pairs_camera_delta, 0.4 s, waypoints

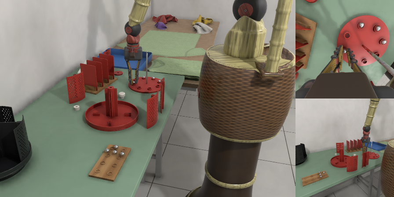R -76 -100 1622, -1 89 46, 100 -1 4, 14. Base. Camera 699, 1 -89 -46

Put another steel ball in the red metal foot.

position x=+0 y=+3 z=+1 grip=+14 | base forward=+0 left=+0 turn_left=+0.0
